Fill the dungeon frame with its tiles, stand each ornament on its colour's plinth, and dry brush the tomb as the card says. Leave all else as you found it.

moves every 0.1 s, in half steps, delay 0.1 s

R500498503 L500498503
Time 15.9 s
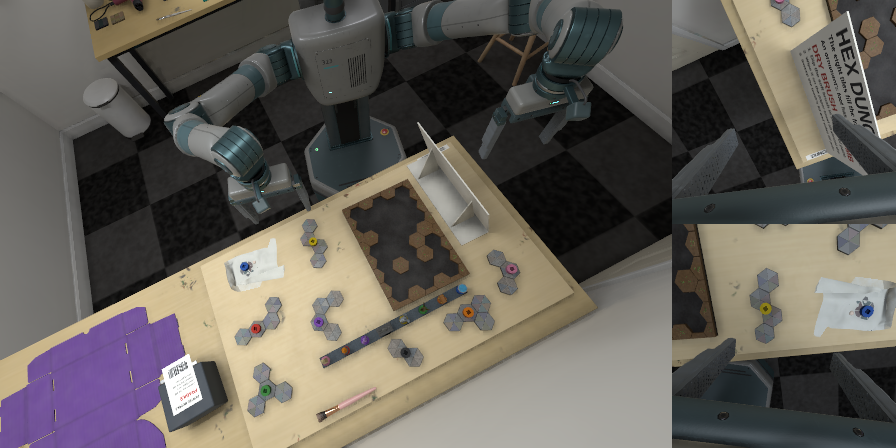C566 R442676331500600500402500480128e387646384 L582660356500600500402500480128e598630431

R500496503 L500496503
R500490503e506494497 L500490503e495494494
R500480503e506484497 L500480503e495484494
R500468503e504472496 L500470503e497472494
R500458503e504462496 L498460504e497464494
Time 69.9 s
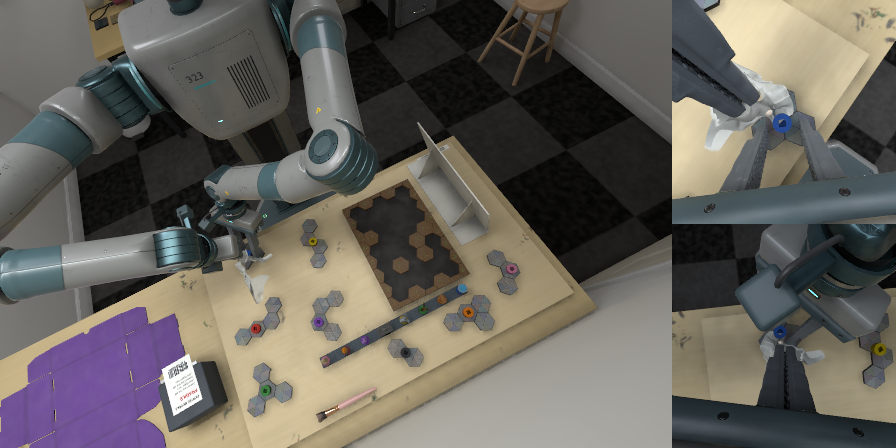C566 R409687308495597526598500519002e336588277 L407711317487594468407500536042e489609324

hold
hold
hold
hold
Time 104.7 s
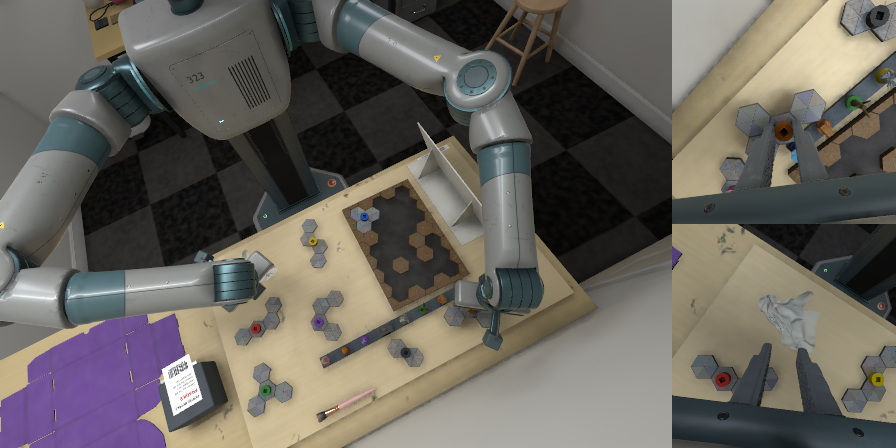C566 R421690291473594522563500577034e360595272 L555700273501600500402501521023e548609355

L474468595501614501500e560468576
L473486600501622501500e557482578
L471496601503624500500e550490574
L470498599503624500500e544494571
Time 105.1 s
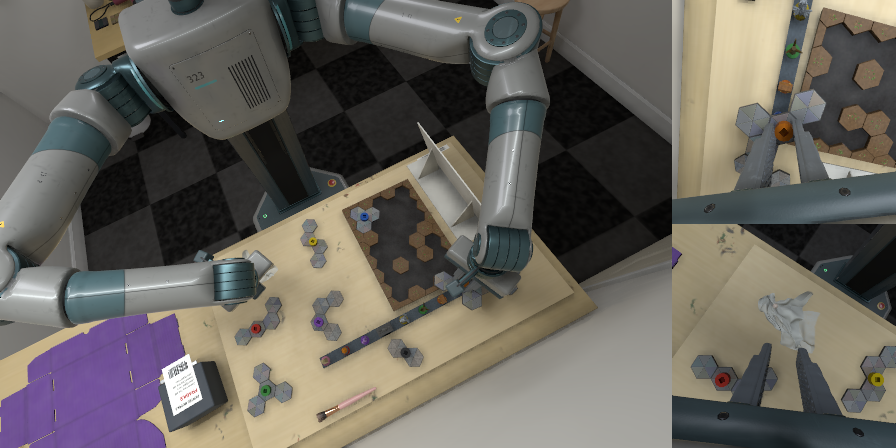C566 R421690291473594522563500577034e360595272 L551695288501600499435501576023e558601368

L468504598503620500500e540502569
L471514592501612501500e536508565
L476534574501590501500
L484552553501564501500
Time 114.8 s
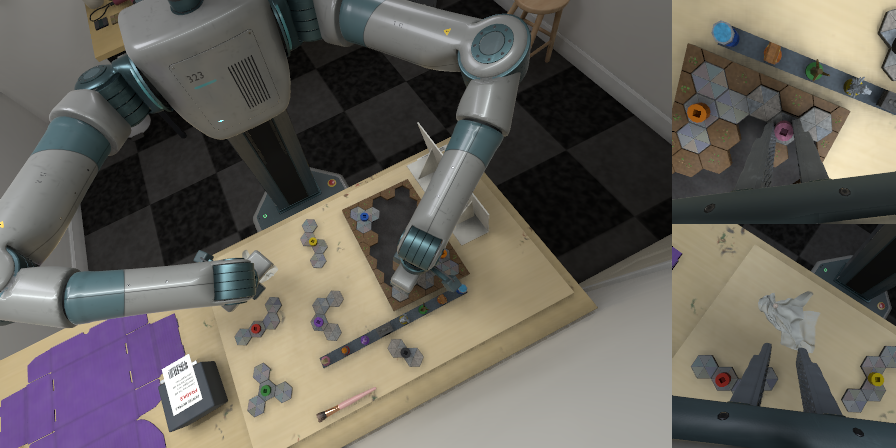C566 R421690291473594522563500577034e360595272 L522709293500600500443500418023e553601362

L500508503
hold
hold
R486498502502488496508 L500502503500498500515
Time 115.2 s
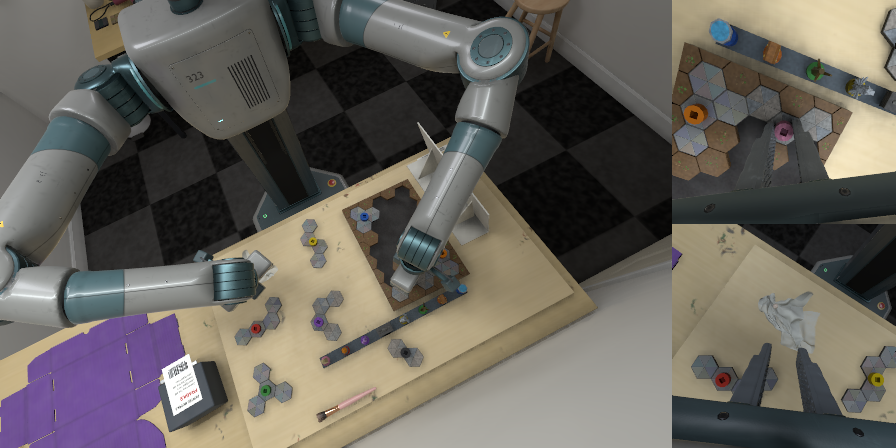C566 R421690291473594522563500577034e360595272 L522710293500600499443500418023e553602362

R467496503503474492500 L500500503500498500509
R435494504508450482500e421502506 L499482501
R408492504509428475500e384502513 L494458503500500500500
R381490505510408469500e349502526 L484440507
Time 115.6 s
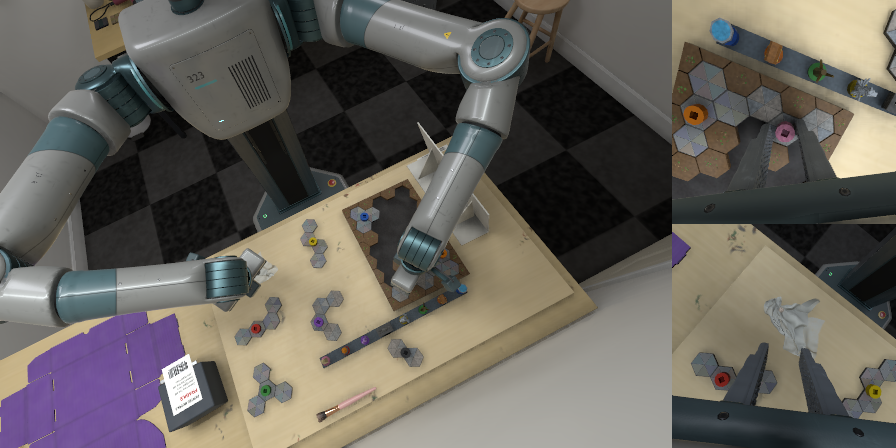C566 R417690292475595520553496585042e355595272 L522710293500600500443500418032e553602362

R367490507510396466500 L468436516500500500510
R361488507508388468500 L441448528
R361488507507386472500 L414466542e483466488
R364490507504386475500 L386486554e474474475
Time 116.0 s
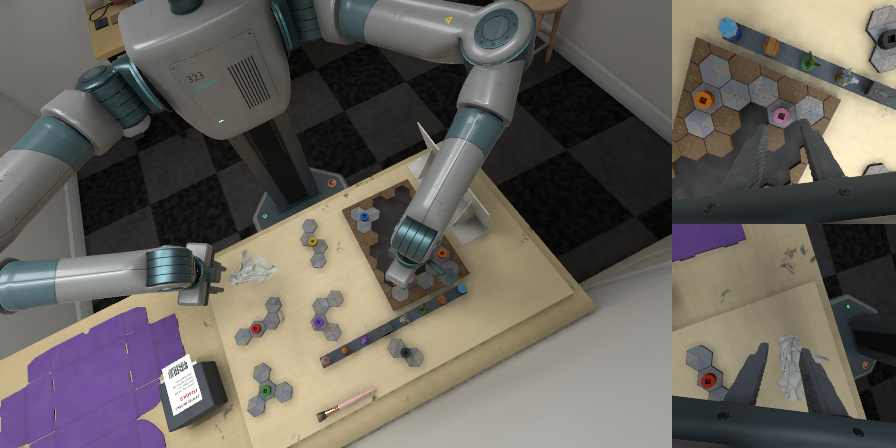C566 R396689292484598514497486599042e326596278 L518700295500600499444499417042e554595363

R365490505501388477500 L371496564e466478466
R371490506498392480500 L362498566e459484459
R377490506496396481500 L358498567e449486452
R391490506495406486500 L356498569e441486446
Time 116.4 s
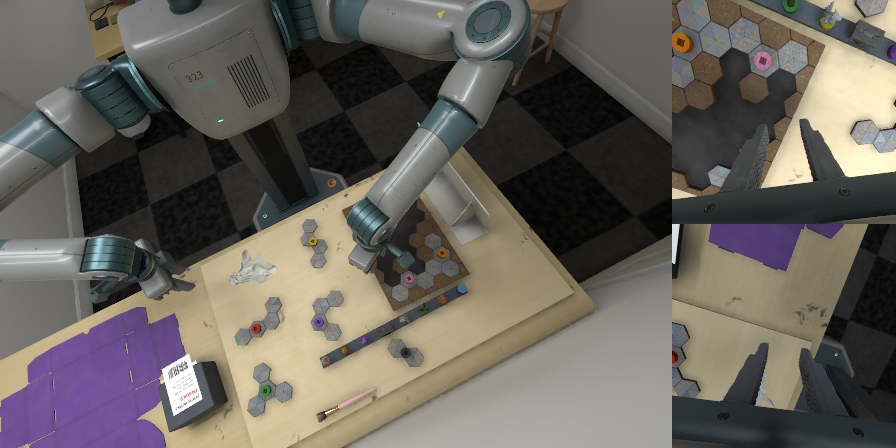C566 R373687292493600506435490576042e295601295 L497699304501600499443500418042e549590359

R405492507495418489500 L356500572e430490440
R431492505495438494500 L360500570e426494438
R452494504496456496500 L369502565e420498438
R474494502497476500500 L392514554
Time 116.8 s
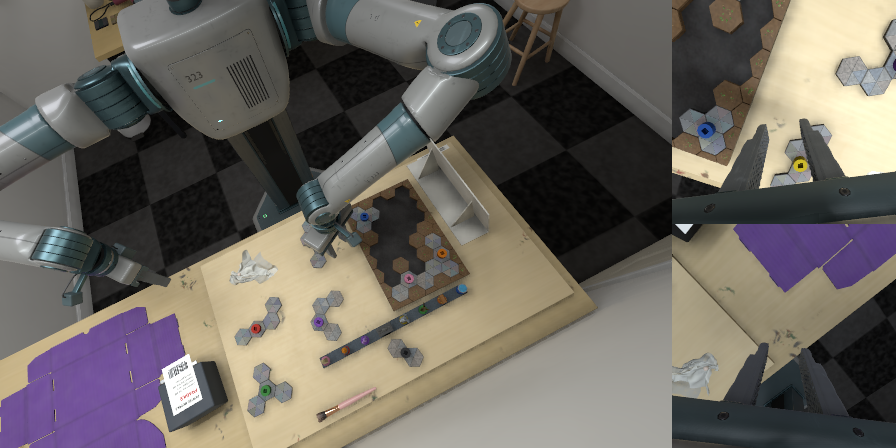C566 R356686293500600501406499535042e275609316 L473699315501600499444500417042e537588349

L417530543
L450542528
L474544516
R501498504500500500500 L493532507
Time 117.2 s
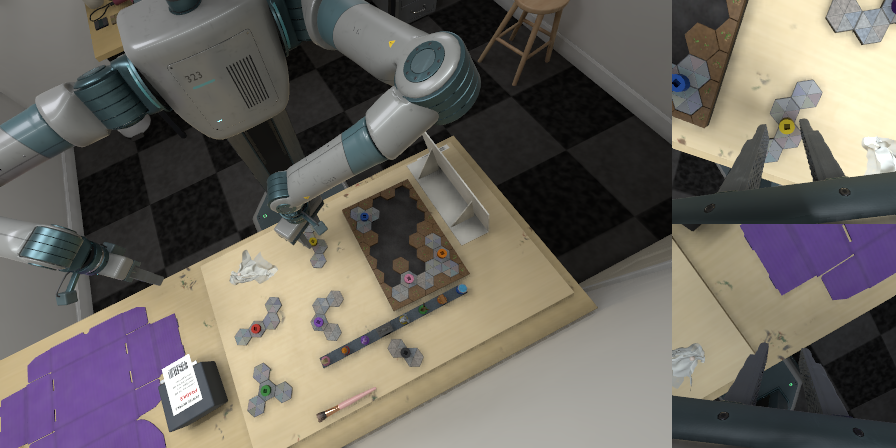C566 R352686293500600500403500525042e273611320 L456703323501600499443500418042e526591340

hold
hold
hold
L500498503
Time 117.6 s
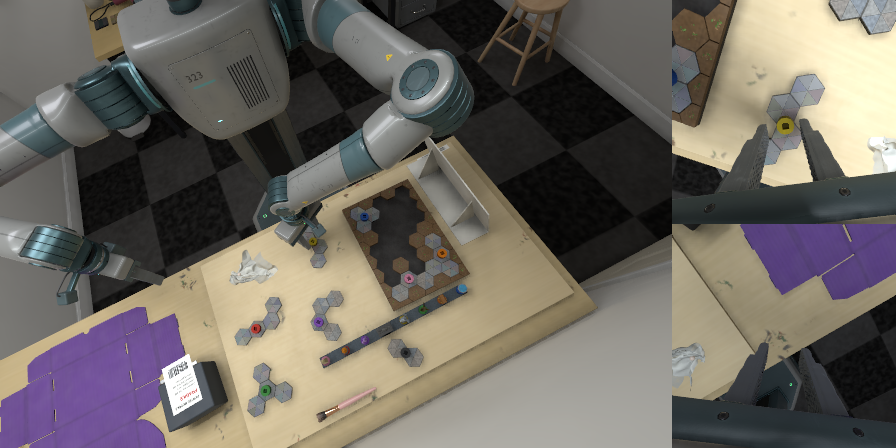C566 R352686293500600500403500525042e272611320 L455707323500600500444500417042e525594339

hold
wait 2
R503498503
hold
hold
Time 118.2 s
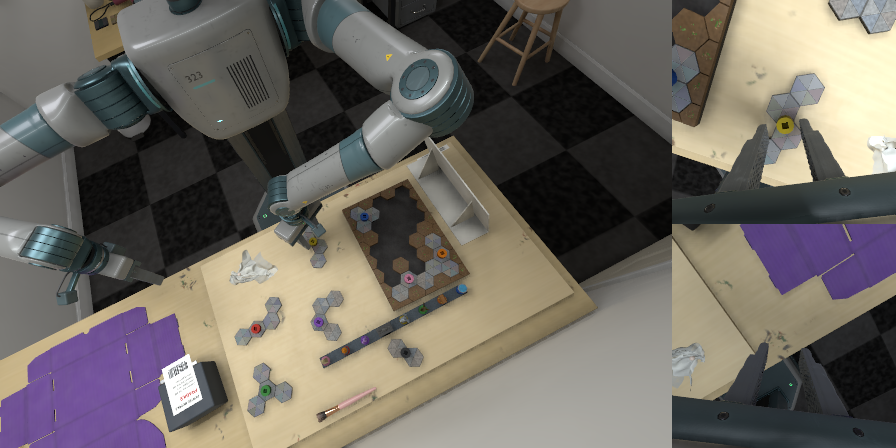C566 R352686293500600500403500525042e272611320 L455707323500600500443500418042e525594339

R503496503
hold
hold
hold
L501510499
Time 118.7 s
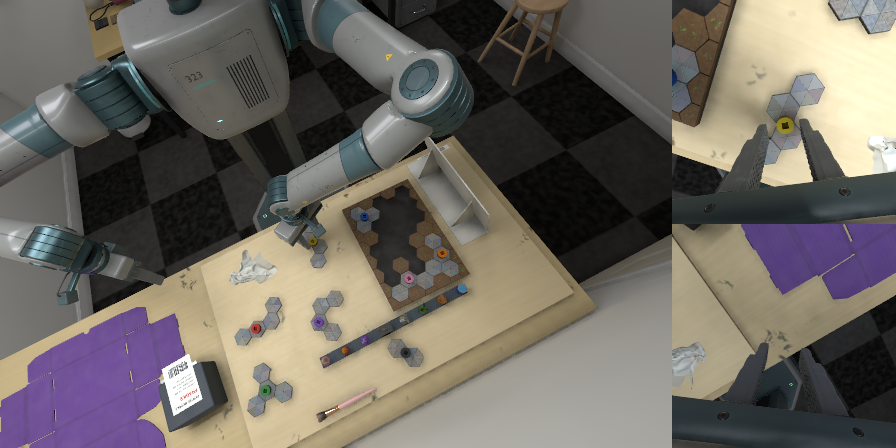C566 R353685293500600500403500525042e273611320 L455707323500600500443500418042e525594339

L501520499
L501528499
L501524501
L501516501
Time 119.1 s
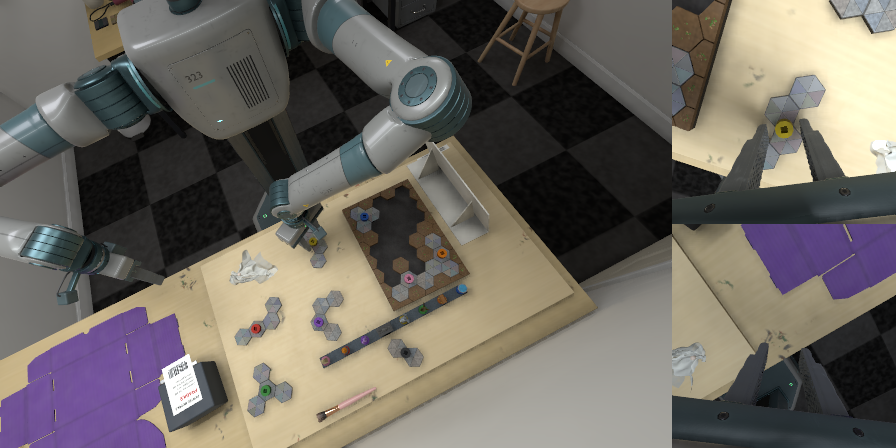C566 R353685293500600500403500525042e273611320 L455710323500600500443500418042e525597338

L501508501500500500460
L501504501500500500460
L500502503500500500476
hold
L500498503
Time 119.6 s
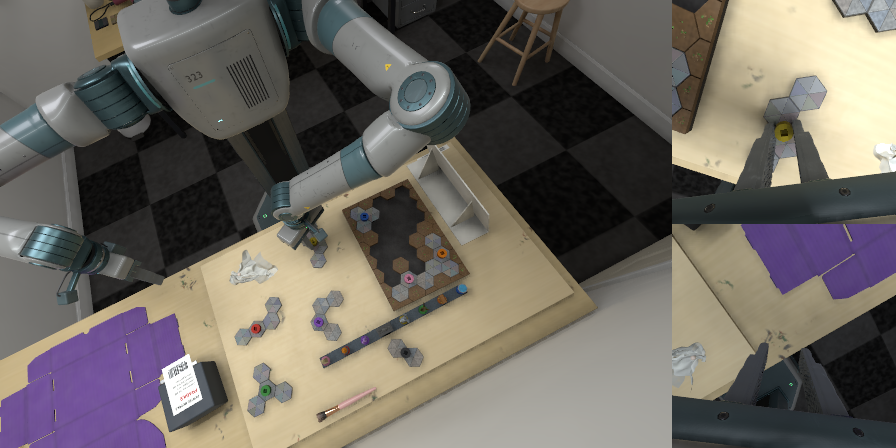C566 R353685293500600500403500525042e273611320 L455712323500600500443500418023e525598338

L500482503
L501462501e500468506
L510438502500504500500
L525426504500508500500
L555436509500518500500
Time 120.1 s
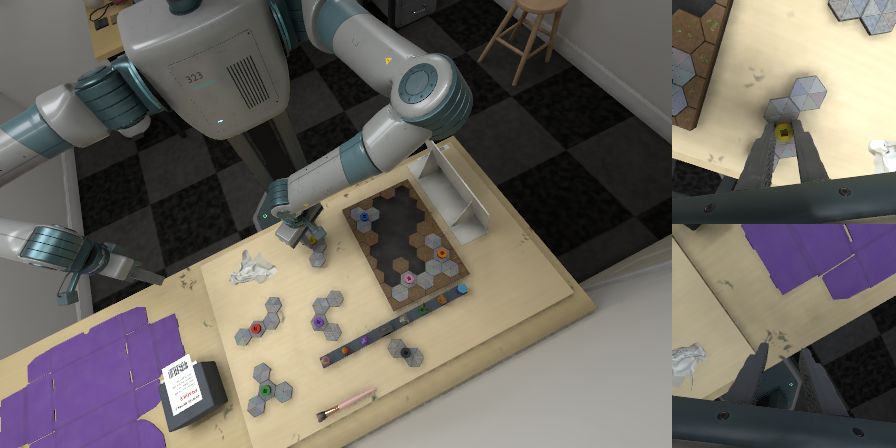C566 R353685293500600500403500525042e273611320 L456707322500600500443500418023e525594339

L587454511500526500500
L620476514500536500500e591476577
L640488515500542500500e602484591
L651494515500546500500e597490598
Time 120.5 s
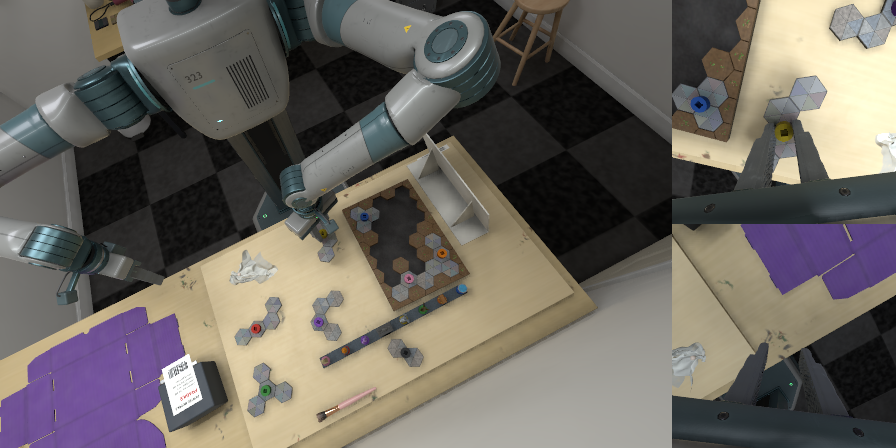C566 R353685293500600500403500525042e273611320 L468699324500600500432500426023e537587349

L649498516501546499500e601514605
L640500515501542499500e596530605
L623506514501538499500
L594522510499530499500
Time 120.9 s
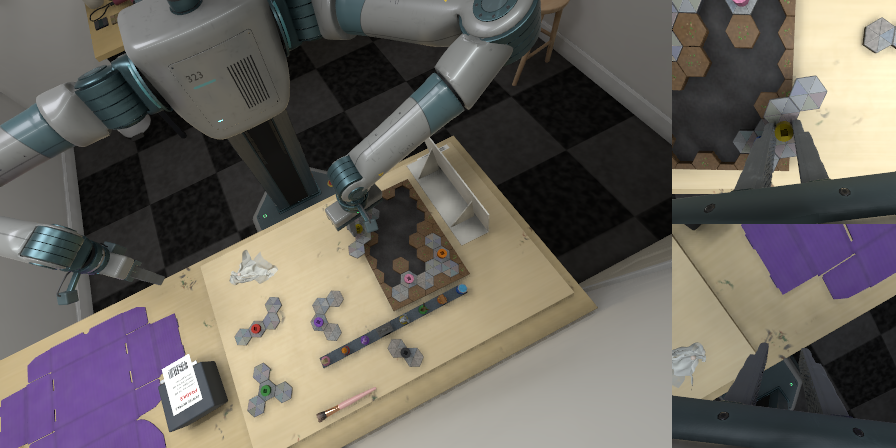C566 R353685293500600500403500525042e272611320 L493698326499600500416500446023e554588367

L565540508499520499500e535544541
L532546505499510499500e523560519
L516542502e514556506
R500498503 L504526502
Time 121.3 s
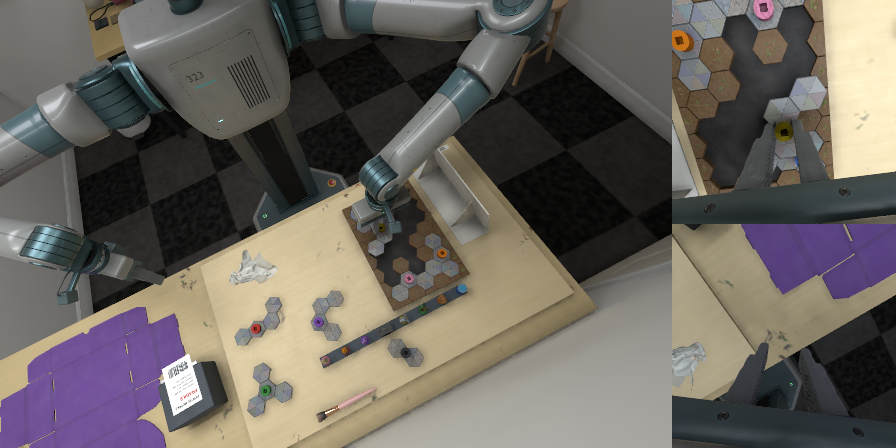C566 R353685293500600500403500525042e272611320 L506704327500600500409500459023e562595376

hold
L500502503
hold
hold
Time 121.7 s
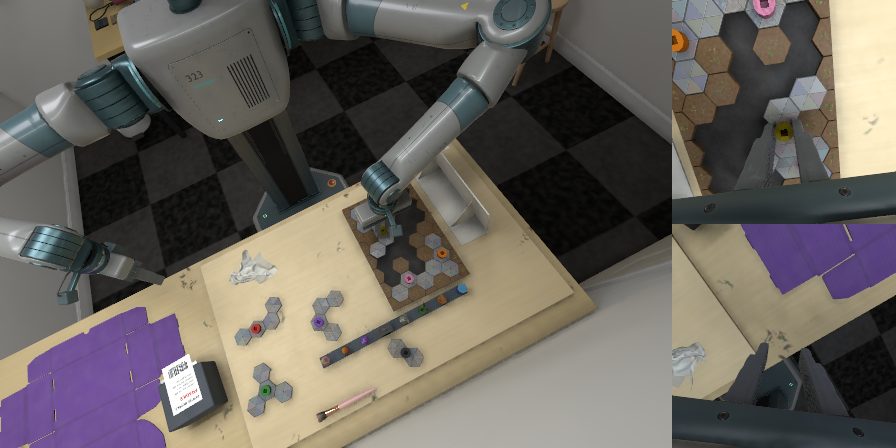C566 R353685293500600500403500525042e272611320 L506707327500600500409500459023e563599376

hold
L500500503
L500504503
L500508503
L500512503
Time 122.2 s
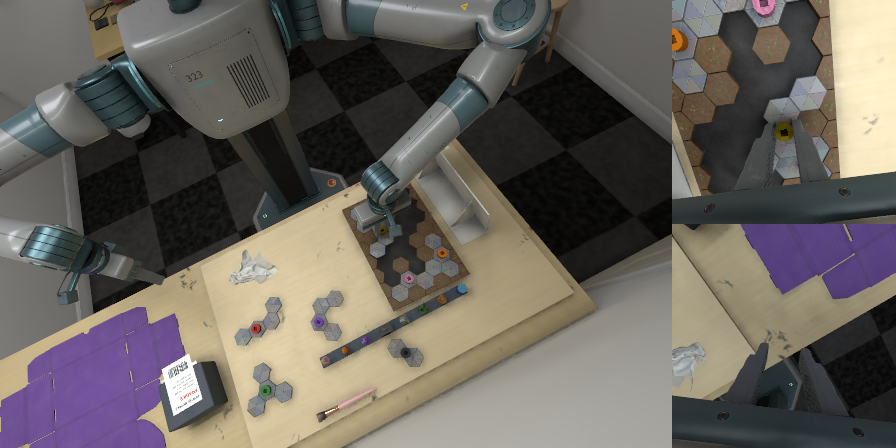C566 R353685293500600500403500525042e272611320 L506708327500600500409500459023e563600376

L501514501
L501514501
hold
hold
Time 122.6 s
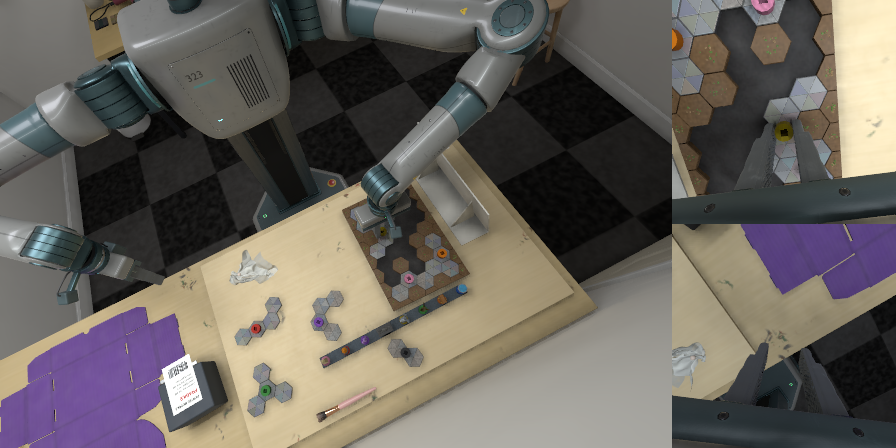C566 R353685293500600500403500525042e272611320 L506710327500600500409500459023e563601376

hold
hold
L500502503500500500515
L500502503500500500509
hold
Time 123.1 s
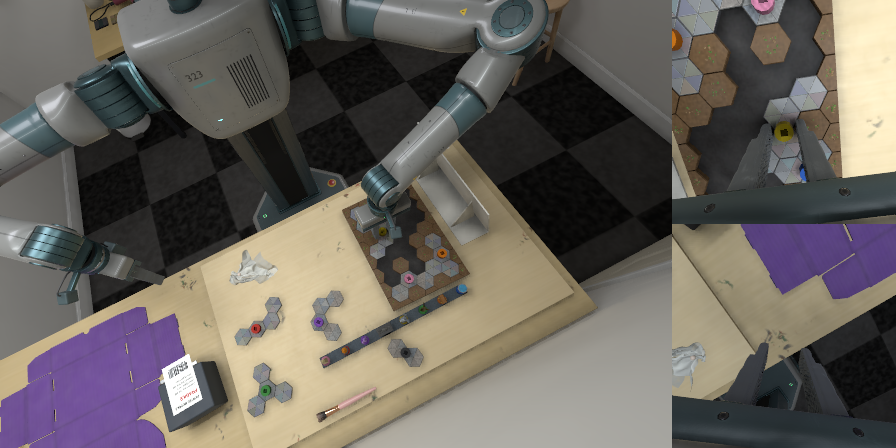C566 R353685293500600500403500525042e272611320 L506710327500600500409500459037e563601376

hold
L501494504
L500480503
L501462501
L502446490
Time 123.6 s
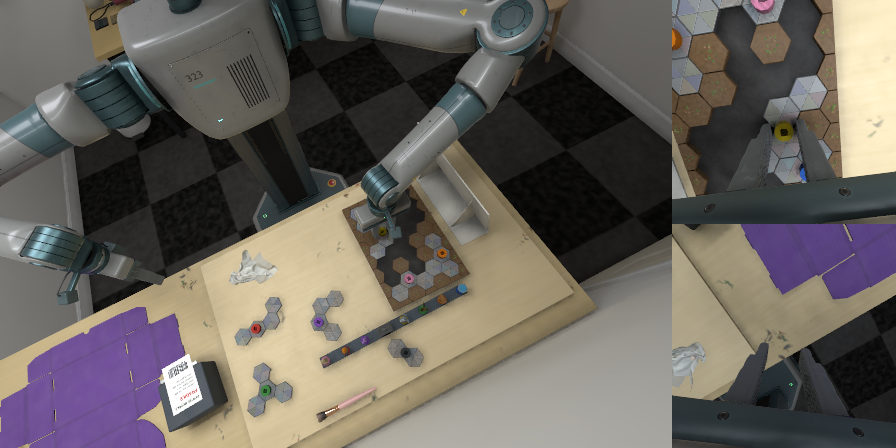C566 R353685293500600500403500525042e272611320 L506710327500600500409500459032e563601376

L505438476499500499510
L506448448496500498500
L508464421494500497500e476480465
L512480390492500497500e464492446
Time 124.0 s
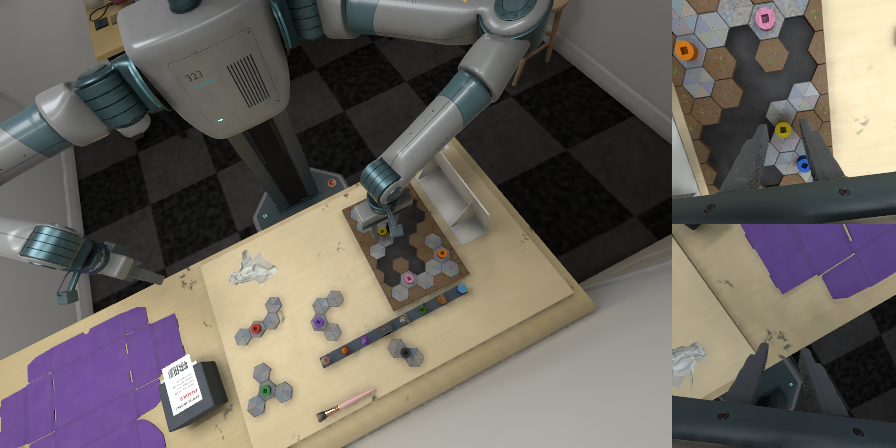C566 R353685293500600500403500525042e272611320 L507701323501600499409500459042e563596376

L516492365490500495500e454500433
L518496352490498495500e449510428
L518498346489498494500e446518427
L518496346487498495500e443522427
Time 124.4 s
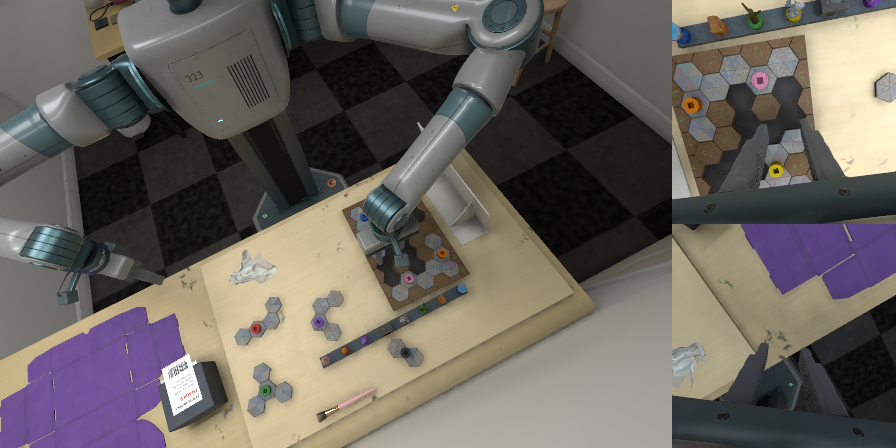C566 R353686293500600500403500525042e272611320 L509699302503600495409500459042e556595366

L519498345486498494500e436530423
L519498345486500494500e432534424
L519498348486500494500e426540424
L517500358487500495500e423540430
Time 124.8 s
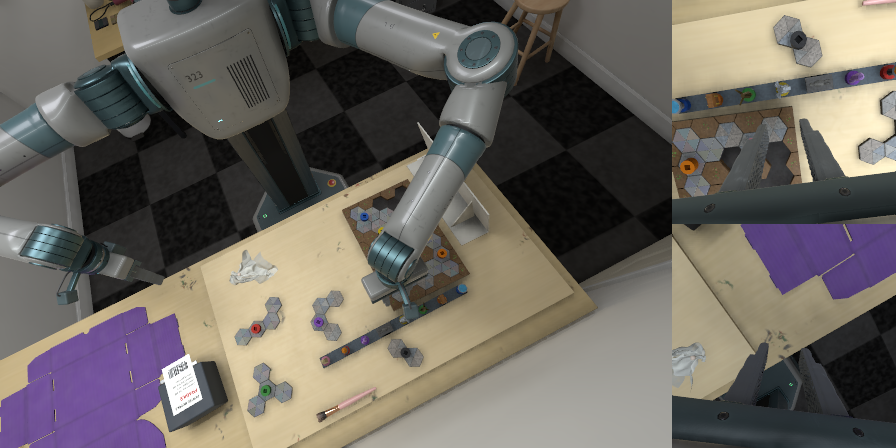C566 R353685293500600500403500525042e272611320 L512698276505599489409500458042e546599354

L516502373487498495500
L513518400
L511534430492498497500
L507544461494500497500
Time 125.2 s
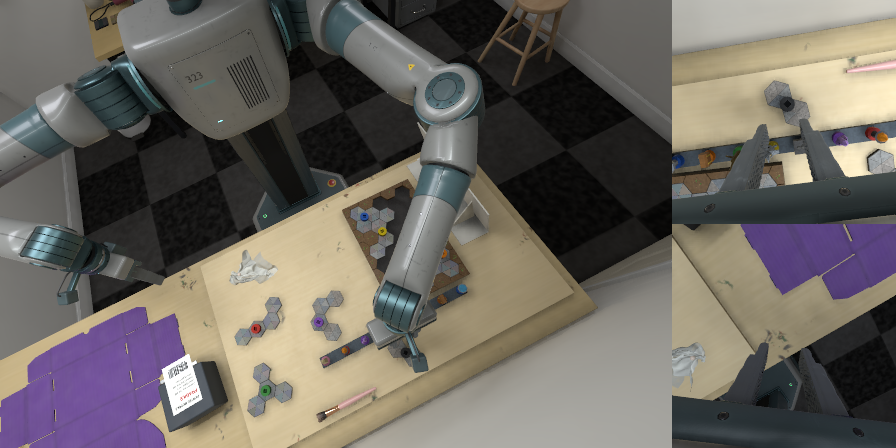C566 R353686293500600500403500525042e272611320 L515699253508598484410500457042e533606342

L505540482494500497500
L503526494
L501512501
hold
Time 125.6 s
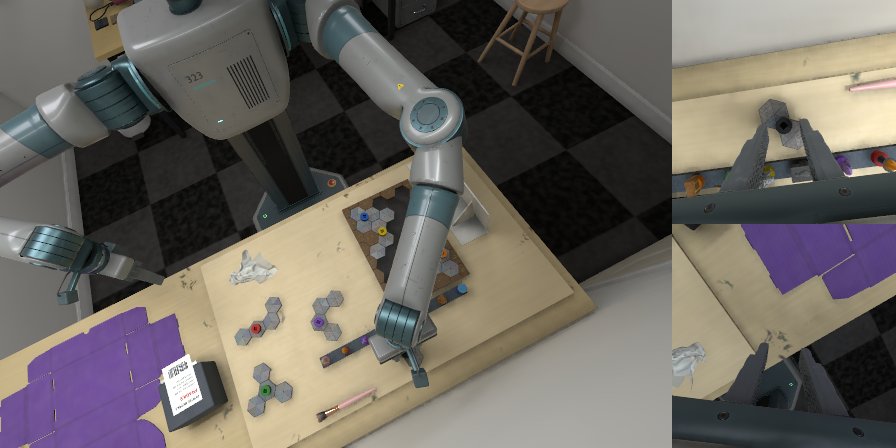C566 R353685293500600500403500525042e272611320 L515706248509598482410500457042e529613339

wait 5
L501498504
hold
hold
L503508500
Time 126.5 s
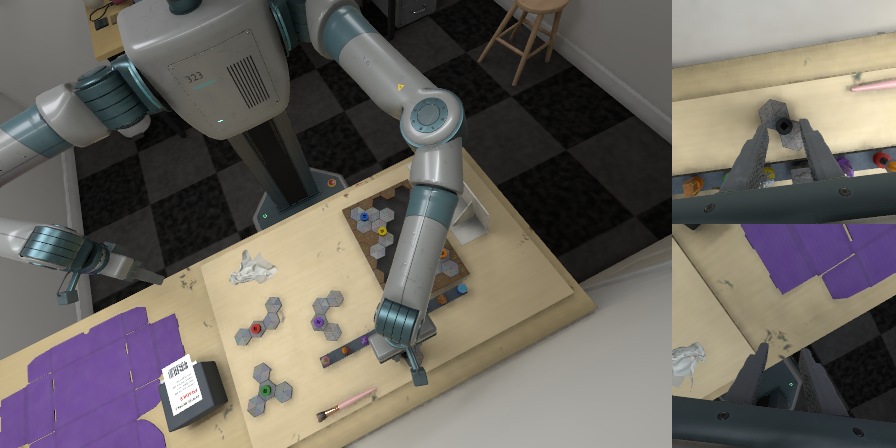C566 R353685293500600500403500525042e272611320 L516707248509598481410500457042e529613339

L504520499
L503526497
L501524499
L499516501
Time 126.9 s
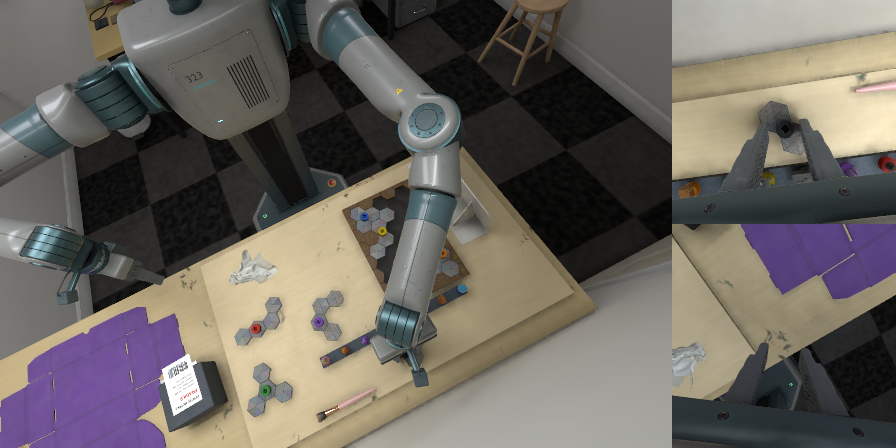C566 R353685293500600500403500525042e272611320 L516710247509598481410500457042e528615339

L500508503500500500460
L501502504500500500460
L501500504500500500460
hold
hold
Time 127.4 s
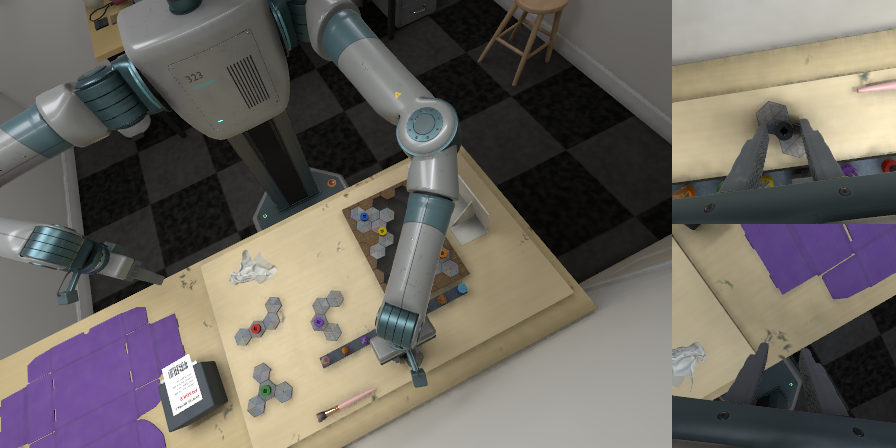C566 R353685293500600500403500525042e272611320 L516712247509598482410500457042e528617339

hold
L503498503500500500490
L503498503500500500490
L500494503500500500490
L500478503
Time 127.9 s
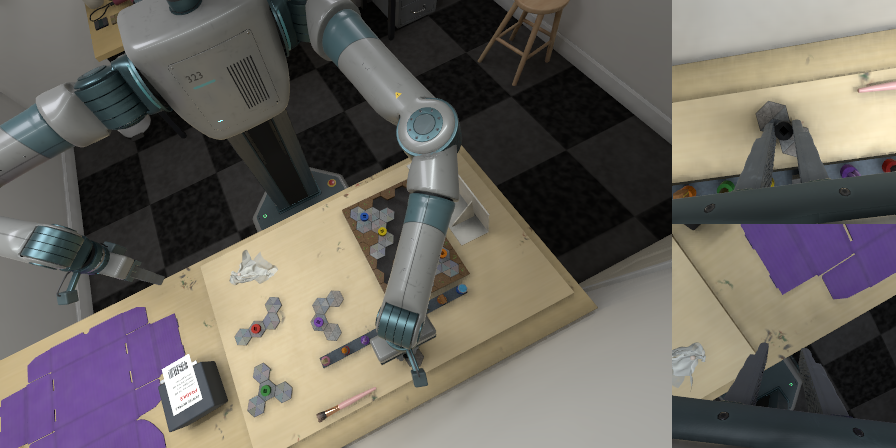C566 R353685293500600500403500525042e272611320 L516712247509598482410500457023e528617339

L500456503e500472500
L501418507e510446507
L499386517499502501500e522424515
L496368539500506500500e539408532
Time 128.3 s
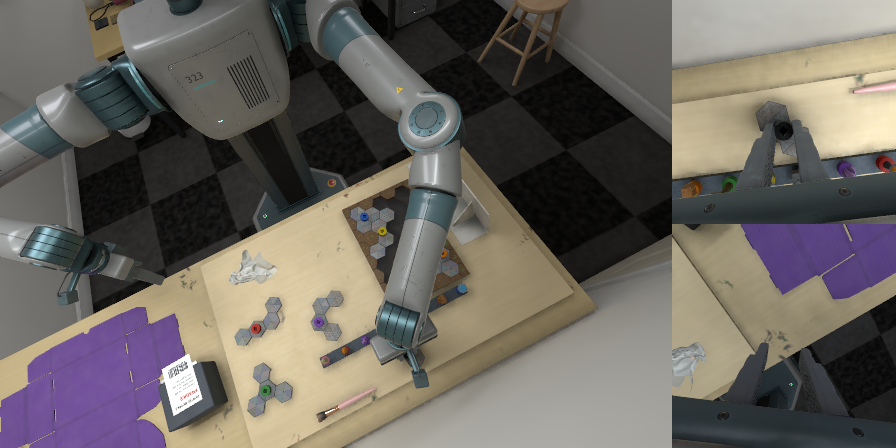C566 R353686293500600500403500525042e272611320 L516706247509598481410500457023e529613339

L495366565501512501500
L491380593501516501500
L491394613504520502500
L487406627504522502500e571426584
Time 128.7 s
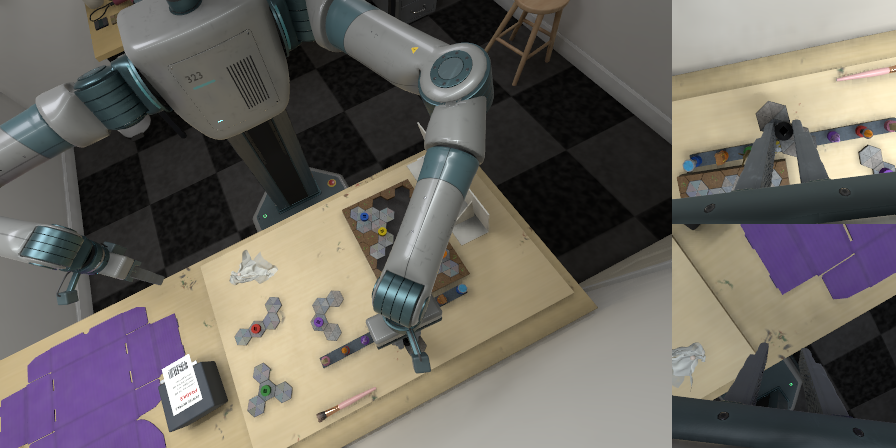C566 R353685293500600500403500525042e272611320 L515684256508598480407500462023e538596347

L487410633504524502500e566426591
L487412635503524500500
L490420636503526500500
L500442632504528502500
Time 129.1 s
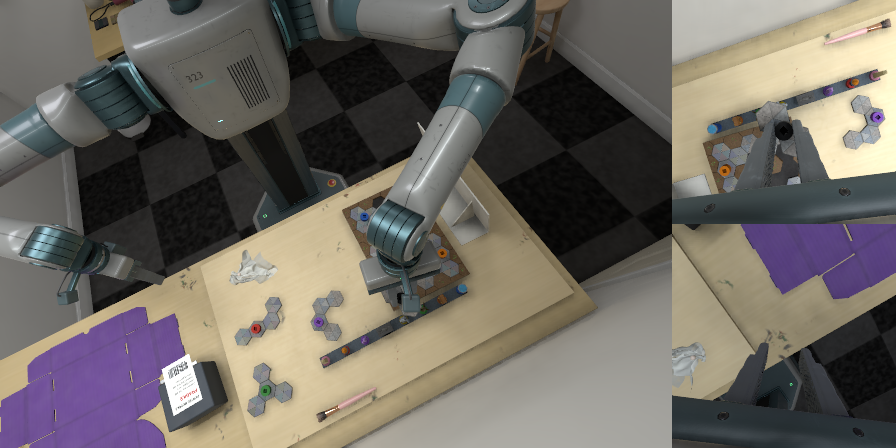C566 R353685293500600500403500525042e272611320 L513669277506598480403500475023e550583363

L512474621503532503500
L529524601503536503500e558522583
L544570582501540501500e553548568
L552606558500538500500e546566552
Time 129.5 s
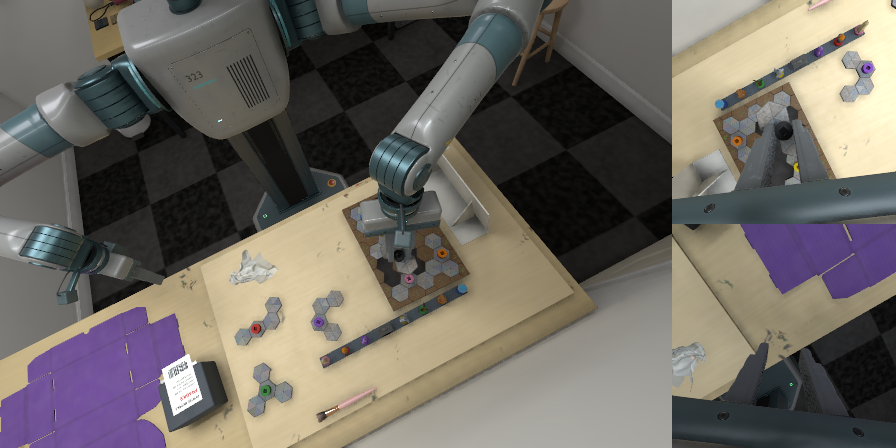C566 R353685293500600500403500525042e272611320 L514663297502598479400500492023e560580380

L552620541500534500500e538576538
L544614527500526500500e528570524
L535600520500520500500e519560515
L524588514497514500500e511550506
